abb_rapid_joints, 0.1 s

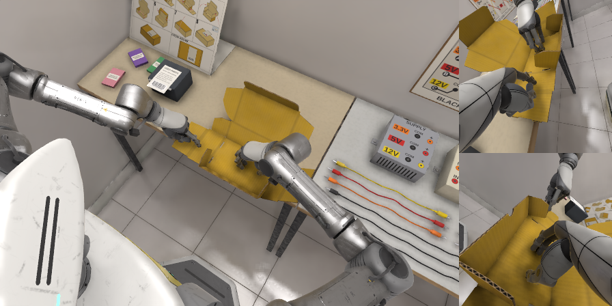R joints 47 36 -64 107 70 -56 -22, 533 -4 818, 1 1 -100, -2 100 1, 40, tips 14 22 134, 26 79 135, 7 77 134, -11 44 69. L joints 44 76 -82 126 47 -28 22, 483 252 828, -4 0 -100, -58 81 2, 0, tips 27 -86 102, 31 -119 131, 5 -44 70, -11 -40 64. Torso joints 756. Base. Camera 123 -209 1751, 40 28 -88, 55 -84 -2
T_ROB_R: MoveAbsJ [46.7,36.4,-63.8,106.9,70.3,-55.7,-22.1], vmax, fine, tool0;
T_ROB_R: g_MoveTo 40.1;
T_ROB_R: Set_thumb [13.9,21.7,133.5];
T_ROB_R: Set_index [25.7,78.6,135.0];
T_ROB_R: Set_middle [6.7,77.3,134.2];
T_ROB_R: Set_ring [-10.8,43.9,68.9];
T_ROB_L: MoveAbsJ [43.8,75.9,-81.9,125.7,46.6,-27.8,22.2], vmax, fine, tool0;
T_ROB_L: g_MoveTo 0.0;
T_ROB_L: Set_thumb [27.2,-85.5,102.0];
T_ROB_L: Set_index [31.3,-118.6,131.3];
T_ROB_L: Set_middle [5.4,-44.1,70.3];
T_ROB_L: Set_ring [-11.0,-40.4,63.7];
Set_torso [755.8];
Set_base [0.0,0.0,0.0];

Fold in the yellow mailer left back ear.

T_ROB_R: MoveAbsJ [45.9,36.3,-64.0,106.2,70.5,-54.7,-23.3], vmax, fine, tool0;
T_ROB_R: g_MoveTo 36.3;
T_ROB_R: Set_thumb [13.9,25.7,133.5];
T_ROB_R: Set_index [25.7,78.5,135.6];
T_ROB_R: Set_middle [6.7,79.3,135.2];
T_ROB_R: Set_ring [-10.8,43.9,65.8];
T_ROB_L: MoveAbsJ [58.1,74.8,-90.2,117.6,80.5,-26.7,-2.7], vmax, fine, tool0;
T_ROB_L: Set_thumb [27.2,-85.3,102.3];
T_ROB_L: Set_index [31.3,-118.5,131.4];
T_ROB_L: Set_middle [5.5,-43.9,69.2];
T_ROB_L: Set_ring [-11.1,-40.4,63.6];
Set_torso [754.7];
